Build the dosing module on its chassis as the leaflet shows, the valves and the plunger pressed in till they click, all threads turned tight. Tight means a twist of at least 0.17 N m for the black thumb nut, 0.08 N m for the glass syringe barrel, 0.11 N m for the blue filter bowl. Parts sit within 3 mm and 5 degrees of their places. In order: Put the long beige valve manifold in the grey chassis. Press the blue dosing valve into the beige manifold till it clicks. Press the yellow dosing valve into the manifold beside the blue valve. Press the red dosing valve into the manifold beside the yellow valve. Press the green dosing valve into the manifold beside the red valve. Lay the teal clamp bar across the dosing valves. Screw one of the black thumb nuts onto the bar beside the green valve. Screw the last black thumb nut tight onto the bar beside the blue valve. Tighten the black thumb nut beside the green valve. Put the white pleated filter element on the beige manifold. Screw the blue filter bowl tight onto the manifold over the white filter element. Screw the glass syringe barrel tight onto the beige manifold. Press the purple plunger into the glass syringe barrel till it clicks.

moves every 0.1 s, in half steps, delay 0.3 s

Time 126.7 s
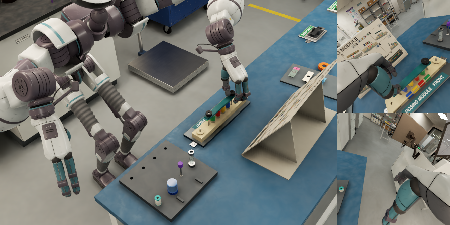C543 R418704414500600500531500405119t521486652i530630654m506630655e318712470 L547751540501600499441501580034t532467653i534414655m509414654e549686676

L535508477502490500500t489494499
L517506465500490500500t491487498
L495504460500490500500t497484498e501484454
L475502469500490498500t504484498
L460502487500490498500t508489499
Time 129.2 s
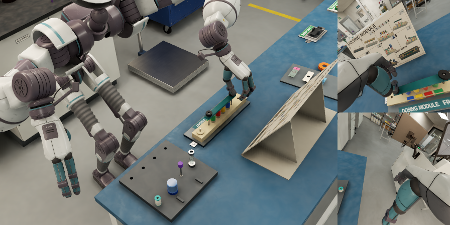C543 R418704414500600500531500405119t521486652i530630654m506630655e318712470 L552750543501600499413502549017t534451649i534414655m509414654e549682670

L535520471502492500500t488532504
L517520459502492500500t489526502
L485518458502492498500t489518500e500490442
L459514469502490498500t493512499
L442506494502490498500t496509499
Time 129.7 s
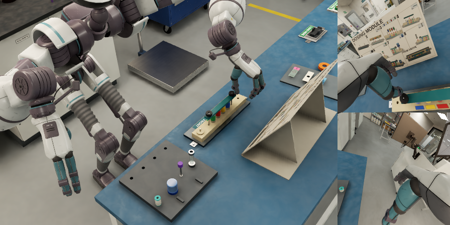C543 R419704414500600500531500405119t521486652i530630654m506630655e318712470 L560750539499600499409499542045t524479655i534414655m509414654e550683665

L444502514500492498500t498509500
L467500519500496498500t498500500
Lt502487500
Lt503484499
Lt503487499
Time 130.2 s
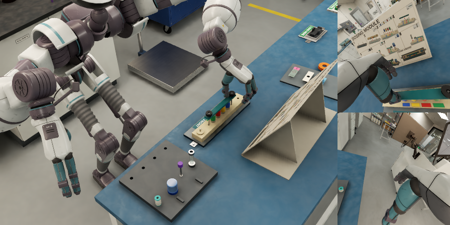C543 R418704414500600500531500405119t521486652i530630654m506630655e318712470 L549751537501600499407501535052t518486654i534414655m509414654e549681659

Lt502493499
Lt501495499
L497500518500498500500t501498500
L495502540500494500500e497494530
L506502552500490500500t499501500
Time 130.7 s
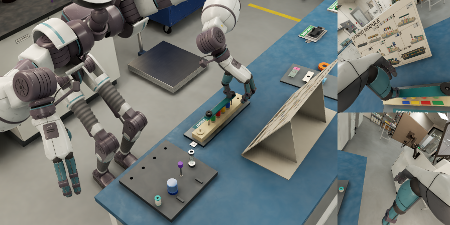C543 R419704414500600500531500405119t521486652i530630654m506630655e318712470 L550751537500600500407500535036t521470653i534414655m509414654e549681659

L528500553500490500500t494502500
L549502536502490500500t491499499
L562502512502490500500t490493499
L555502480500492500500t495491499e501498480
L531502455500492500500t500496500
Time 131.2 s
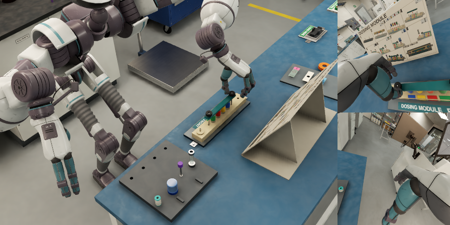C543 R418704414501600500531500405119t521486652i530630654m506630655e318712470 L553751547500600500404500529044t523478654i534414655m509414654e549681668

L502500448500492500500t502499500
L475500453500490500500t503501500
L459500475500490498500
L448500496500490498500e495484474
L455500525500492500500e496488502
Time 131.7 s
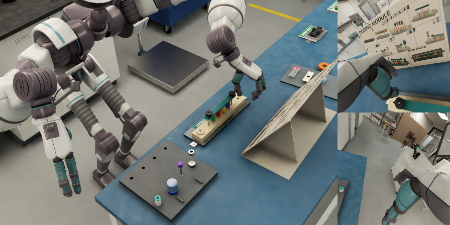C543 R418704414500600500531500405119t521486652i530630654m506630655e318712470 L559752538499600500402499521036t520469653i534414655m509414654e549681658

L467498545500492500500e497492524
L492498556500490500500e501502542
L516500557502490500500e501502548
L541502545502492502500t488502500
L559502528502492500500t487496500
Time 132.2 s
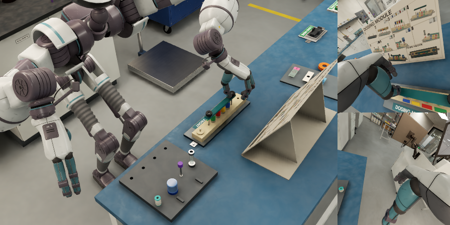C543 R418705414500600500531500405119t521486652i530630654m506630655e318712470 L549751543501600499401501512035t531469653i534414655m509414654e549679658

L562504502502492500500t482487499
L555508478502492500500t481476498
L533510463502492500500t481463497e499498452
L511510458502490498500t486452495e496490444
L485514470502492496500t495450494
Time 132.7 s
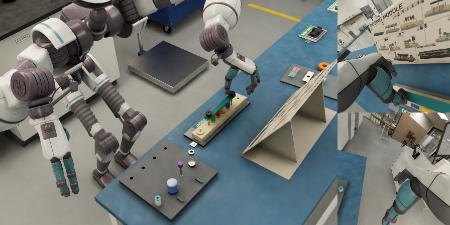C543 R418704414501600500531500405119t521486652i530630654m506630655e318712470 L558750544498600499400498503070t522504653i534414655m509414654e549680660

L466514485500492494500t505452492
L466514511500492494500t512456492
L471514533500492494500t516472495i500501500
L483512533500494496500t515498502i500504500m500504501e500496516
L489512520t509502502i499502500m500501500e498494506
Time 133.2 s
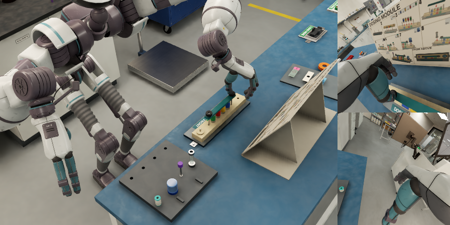C543 R418704414500600500531500405119t521486652i530630654m506630655e318712470 L550750541499600500400499495031t509465650i534414655m509414654e548678651

L490512506t504500501i499504499m499504499
L486512500t503493499i499507498m499506497
L486510498t502489497i499509497m499508497
hold
hold
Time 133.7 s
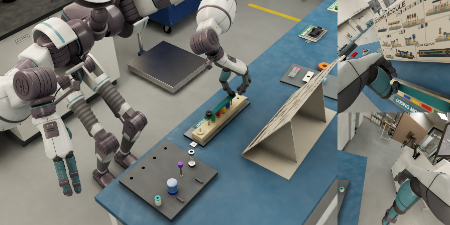C543 R419704414500600500531500405119t521486652i530630654m506630655e318712470 L546750544500600500400500493013t521454649i533421653m509420653e548677653

hold
L502506500500510500500
L502506500500526500500
L504506500500550500500e504512550
L504506500498570500500
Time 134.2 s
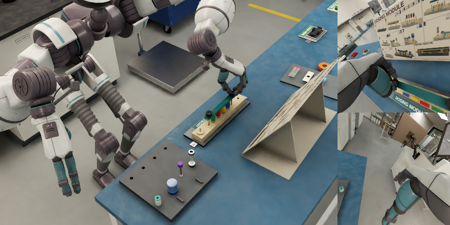C543 R418704414500600500531500405119t521486652i530630654m506630655e318712470 L545750544500600500400500498006t522450648i533424652m508424651e548677653

L504506500498582500500e505528588
L504506500498584500500
L504506502498562500500
hold
hold
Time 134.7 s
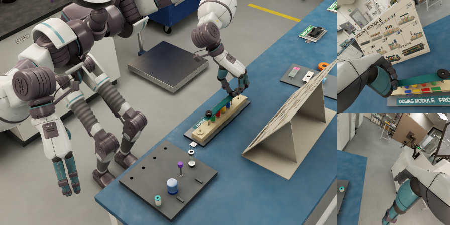C543 R418704414500600500531500405119t521486652i530630654m506630655e318712470 L545750544500600500417500556006t525450648i532425652m508423652e549682670

hold
L504504500500502500500t497498500
L504500500t496504502i500497502m501498501
Lt495514504i501492502m501493502
Lt496519505i501490503m501491503
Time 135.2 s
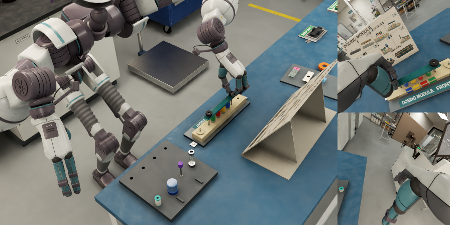C543 R418704414500600500531500405119t521486652i530630654m506630655e318712470 L545750544500600500421500561006t526450648i532425652m508423652e549684674

L502502500t497520504i501492501
Lt499511502
Lt500504500
Lt500500499
Lt500499500
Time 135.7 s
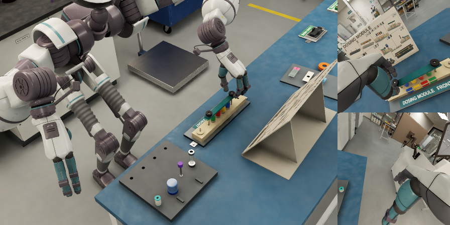C543 R419704414500600500531500405119t521486652i530630654m506630655e318712470 L546750544500600500421500562036t521471654i533415654m509414655e549684674

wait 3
L500500500500492500500t500496500i500502501m500503500
L500500500500482500500t500496499i500501500m500502499e498486486
L498500498500472500500t501489497i500504499m500505498
L498500498502464500500t500499500i500502500m500501500
L500504498502448500500t500494499i500504500m500503500
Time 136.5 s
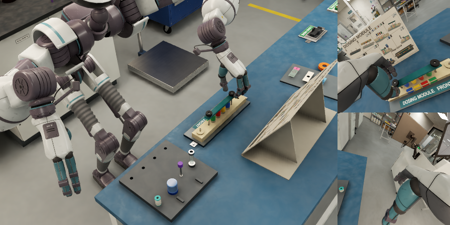C543 R419704414500600500531500405119t521486652i530630654m506630655e318712470 L546750545500600500418500557032t521468653i533415655m509416654e549683673

L500506498502436500500t499504501i500499500m500499501e496476428
L500508498502428500500t500499501i500502500m500503501
L500506498502430498500t500499501i500504500m500504501
L498504500502454498500i500504500m500505500e494486444
L500502500502484500500t500495500i500505500m500506500
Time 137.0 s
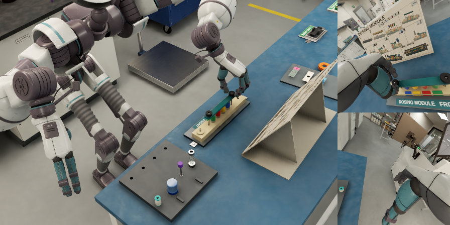C543 R419704414500600500531500405119t521486652i530630654m506630655e318712470 L546751544499600499401500513026t521464653i533418654m509418654e548678659

L500498502502512500500t500495500i500504500m500501500
L500500502500534500500t499500500i500504500
L500500502500556500500t500501500i500505500e506516560
L502500502500572500500t500491498i499503499m499507498
L502500502498582500500t501481494i499507497m499510496e503526588
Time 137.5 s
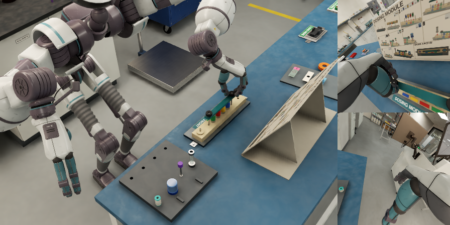C543 R419704414500600500531500405119t521486652i530630654m506630655e318712470 L546751544500600500400500500017t522461654i534424655m509422655e548678655

L500500502498580500500t502473491i498510496m499513495
L502498502496552500500t500475491m500510495
L502498500496522502500m500510496
Lt496478492
hold
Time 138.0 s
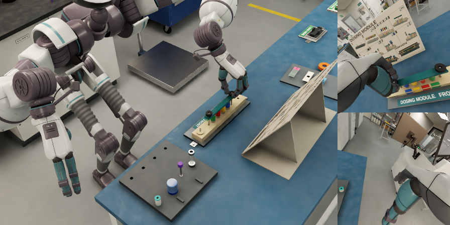C543 R419704414500600500531500405119t521486652i530630654m506630655e318712470 L546751544501600501419500558013t525458653i534425654m508426654e549683673

L502498498500498500500t496483494i499508497m500507497
L502498498500490500500t499494498i500503499m500502499
L500498498500480500500t500501500i500499500m500499500
L500498498500484500500
Li500499500m500499500
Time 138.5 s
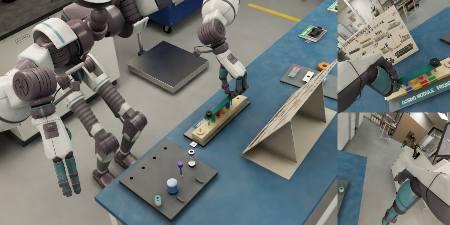C543 R419704414500600500531500405119t521486652i530630654m506630655e318712470 L546751545500600500419500559013t526459653i534425654m508426654e549684673

Lt500500499i500499500m500499500
Lt500502500i500496500m500497500
Lt499506500i500492500m500492500
Lt497510500i500490500m500488500
Lt496507500i500494500m501492500
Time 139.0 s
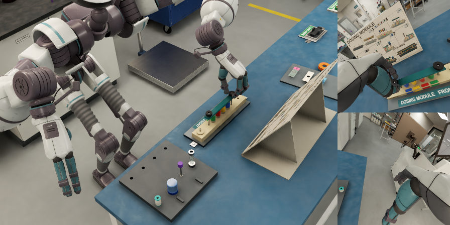C543 R419704414500600500531500405119t521486652i530630654m506630655e318712470 L546751544500600500415500553019t526462653i534423654m508424654e549683671

hold
L500490502e496488500
L500478500
L494464494e498492496
L484460486500502500500e502506484
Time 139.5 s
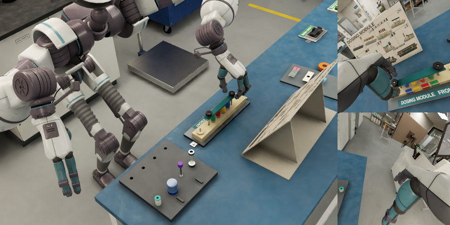C543 R419704414500600500531500405119t521486652i530630654m506630655e318712470 L546750544500600500415500553036t522470653i534414654m509413654e549682671

L471462467500504500500e503502464
L458472449500506500500e502492446
L442482432500508500500e498482426
L432492424500510500500e495480414
L430500422500510500500e491480410
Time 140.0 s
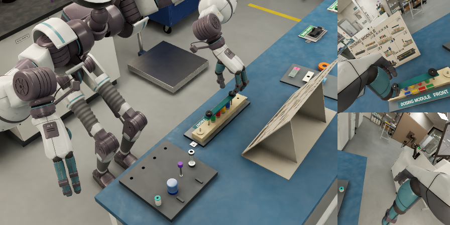C543 R419704414500600500531500405119t521486652i530630654m506630655e318712470 L539741537500600500417500556036t522470653i534414654m509413654e549681665

L436508428500508500500e491488416
L448518442500508500500e492498430
L461526455e496506446
L477532473498504500500e499514466
L488534488e502516484
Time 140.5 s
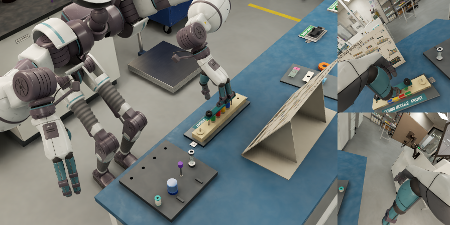C543 R419704414500600500531500405119t521486652i530630654m506630655e318712470 L524742520500600501421500562036t522470653i534414654m509413654e547677644

L496530498
L500518500
hold
L500502500
hold
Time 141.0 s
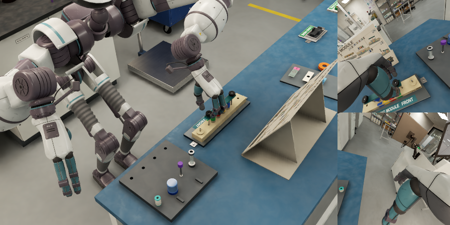C543 R419704414500600500531500405119t521486652i530630654m506630655e318712470 L521750516500600500422500563036t522470653i534414654m509413654e547680639

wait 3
L510506492
L520512487
L538512497500496500500
L550506510500494500500e503504518
L558502500500492500500
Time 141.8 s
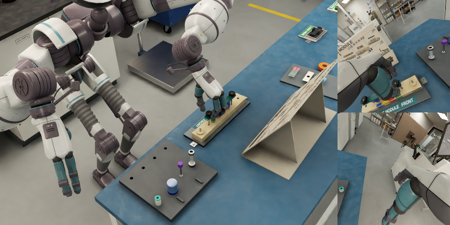C543 R419704414500600500531500405119t521486652i530630654m506630655e318712470 L523751515500600500422500563038t522472654i534414654m509413654e548682638

L555502480500490500500t498492499
L531502457500490500500t500493499
L506502448500492500500
L475500455500492498500t501500500e486488448
L457498473500490498500t500501500
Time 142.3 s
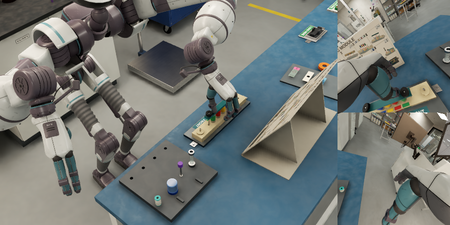C543 R419704414500600500531500405119t521486652i530630654m506630655e318712470 L535752512499600500418500557036t521470653i534414654m509413654e548683637

L450496498500490498500t500502500
L453500523500492500500
L473500543500492500500
L494500554500492500500e507488540
L520500553500492500500
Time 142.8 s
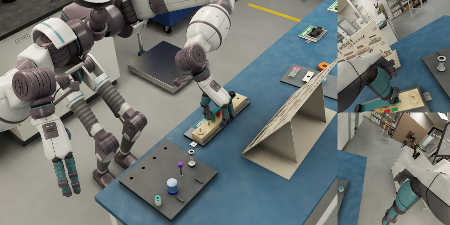C543 R418704414500600500531500405119t521486652i530630654m506630655e318712470 L525751507500600500414500551036t521470653i534414654m509413654e545681628

L543500543502492500500t493502500
L557502520502492500500t490498500
L562502492500492500500t491492499
L543504463500492502500t496492499e495502474
L516502448502492500500t501497499
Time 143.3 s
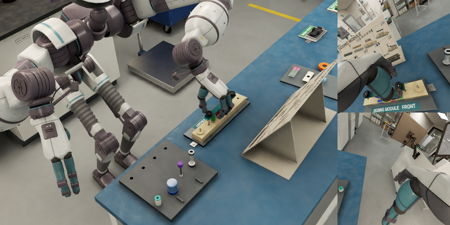C543 R418704415500600500531500405119t521486652i530630654m506630655e318712470 L531751517500600500410501544040t520474654i534414654m509413654e547681637

L483498451502492498500t503500500
L463498465500492498500
L452500491498490500500
L452500515500490500500e490486484
L465500537500492500500
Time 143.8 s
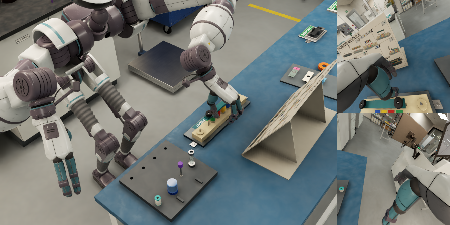C543 R418705414500600500531500405119t521486652i530630654m506630655e318712470 L532751507500600500407500538036t521470653i534414654m509413654e544681626

L480500551500492500500
L510502556500492500500
L534500551502492500500t493502500e513498548
L555502528502492500500t491498499
L562502502502492500500t492493499
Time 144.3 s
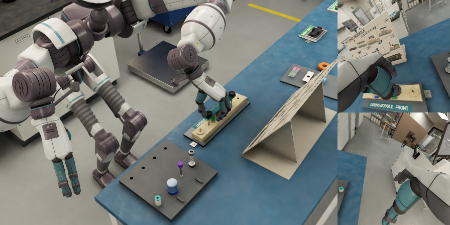C543 R418705414500600500531500405119t521486652i530630654m506630655e318712470 L524751515500600499405501530038t528472654i534414654m509413654e545680629

L547502471502492500500t497494499
L523500453500492500500t501498500
L494500450500492500500t503500500e484496445
L471500459500490500500e482494445
L455498481500492498500e483490457
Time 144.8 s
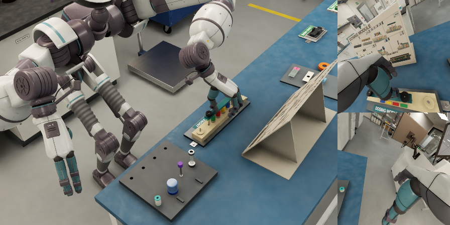C543 R419704414500600500531500405119t521486652i530630654m506630655e318712470 L536752513500600500402500522036t519470653i534414654m509413654e545681629

L448500502500492498500t501499500m500502500e489490476
L455498521t501500500i500499500m499500500
L465500527t500495499i500502500m500502499
L473498531t500488497i499506499m500505498
L475500531t500480495i499510498m500509497
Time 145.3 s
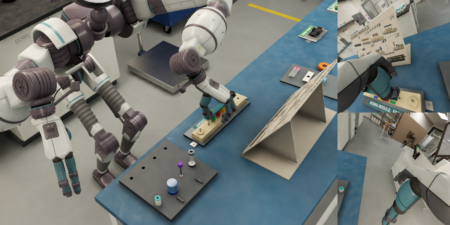C543 R419704414500600500531500405119t521486652i530630654m506630655e318712470 L526751511500600500401500516035t523469653i534414654m509414654e542679620

L485500520t500481495i499509498m499509498
Lt499484495i499507498m499507498
Lt498488496i499506499m500507498
L504500504500502500500t497488497m500508498
L504498504500514500500t497487496e505496520
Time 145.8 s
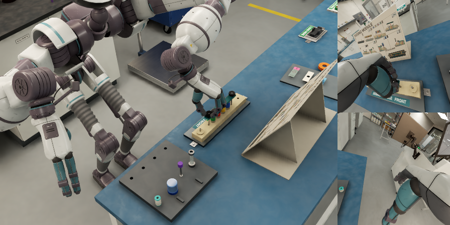C543 R418704414500600500531500405119t521486652i530630654m506630655e318712470 L520751516500600500401500516014t526456650i533423653m508421652e543678623

L504500504500532500500t497486496i500506499m500509498
L504500504500556500500t497485495i500507498e520508561
L504500504500574502500m500509497
L506500504498582502500e525522587
L506500502498580500500t496484495i499507498m499511496
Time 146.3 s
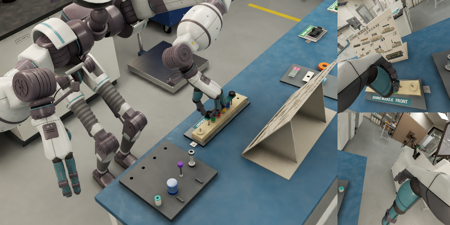C543 R419704414500600500531500405119t521486652i530630654m506630655e318712470 L520751516501600500410500543013t527456651i534424653m509422653e545679629

L504500502498552500500
L504500500498522502500
hold
hold
L504500500498488500500t496488496i499504499m500507497
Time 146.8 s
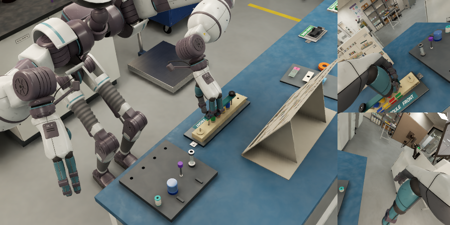C543 R419704414500600500531500405119t521486652i530630654m506630655e318712470 L520751516500600500437500578012t527456652i534425653m508423654e549684643

L504500500500478500500t499496499i500501500m500502499
L504502500500482500500t500501500i500499500m500499500
hold
Li500499500m500499500
Lt500500499i500499500
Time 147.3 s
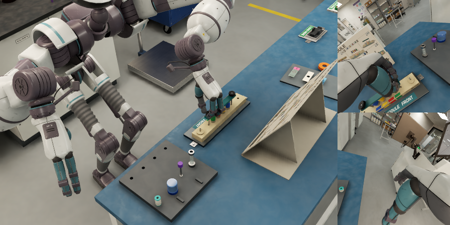C543 R418704414500600500531500405119t521486652i530630654m506630655e318712470 L520751516500600500430500571014t527458652i534425653m508422654e549683641

Lt499502500i500497500m500497500
Lt497509500i500492500m500494500
L502500500t495512501i499489500
Lt495511501i500493501m501496501
Lt496504501i500496501
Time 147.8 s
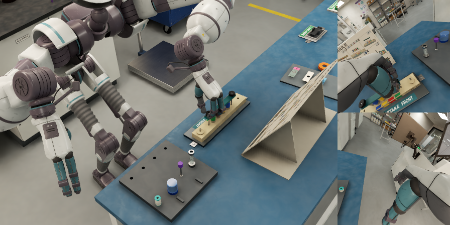C543 R419704414500600500531500405119t521486652i530630654m506630655e318712470 L521751516500600500429500571021t527461652i534420653m508418654e549683641

L500492498t498499501i500497501
L500478498t500491499i500501500m500503499e496484502
L494468490t500499500m500501500e492478492
L487464480500502500500t500498500i500501500m500502500e489478478
L475470457t499503500i500502500m500499500e485480456
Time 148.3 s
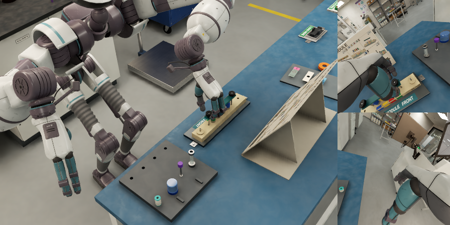C543 R419704414500600500531500405119t521486652i530630654m506630655e318712470 L521748516500600500429500571032t522466653i534412654m509416654e548682641

L466476437500504500500t500502500e480484433
L456484419500504500500m500499500e475486415
L451492408500506500500e471492407
L447494404500506500500e465494401
L447498404500506500500e463502403
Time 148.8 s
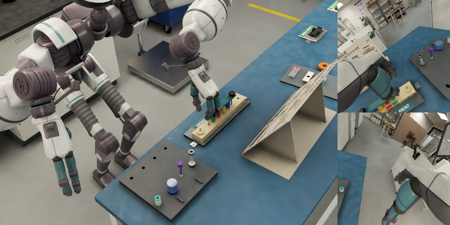C543 R419704414500600500531500405119t521486652i530630654m506630655e318712470 L514742504500600500431500572033t521468653i534415654m509415654e544677629

L447498404e459504405
L447502402498504500500e455508405
L447502402498506500500e451506408
L447506404498506500500e449512410
L447506404498506500500e445514412
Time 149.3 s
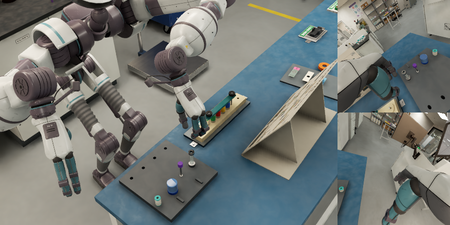C543 R419704414500600500531500405119t521486652i530630654m506630655e318712470 L499742477500600501435499576033t522469653i534415654m509415654e534677603

L447510404498506500500e441516414
L449514404498506498500e438518420
L449518404496504498500e434526418
L449522404496504500500e438550420
L451530408498506500500e444584422
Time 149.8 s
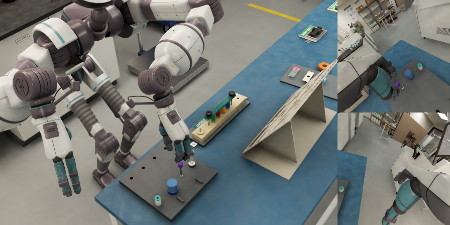C543 R419704414500600500531500405119t521486652i530630654m506630655e318712470 L487743455500600501438499579034t522469653i534415654m509415654e518681581

L460538421e448586434
L468548437498504500500
L479544455
L487542476
L496532490
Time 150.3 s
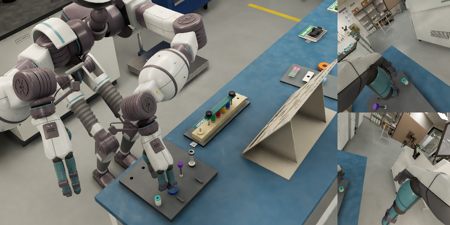C543 R419704414500600500531500405119t521486652i530630654m506630655e318711470 L475751433500600501442499581034t522469653i534415654m509415654e503697562

L500522498e504522500
L502512500e506526500
Le504526498
hold
hold
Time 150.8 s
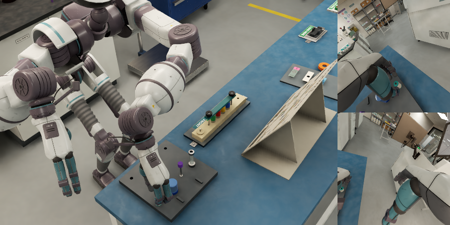C543 R419704414500600500531500405119t521486652i530630654m506630655e318712470 L474759430500600500442500582034t522469653i534415654m509415654e501704560

hold
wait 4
L502500500
hold
hold
L500502500
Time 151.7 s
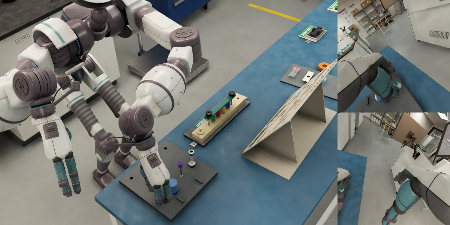C543 R419704414500600500531500405119t521486652i530630654m506630655e318712470 L474759430500600500442500582034t522469653i534415654m509415654e501705560

L500510500
L500520502
L500524502
L502522500i500501500m500502500
L502516500t500496500i500504500m500505500
L500510500
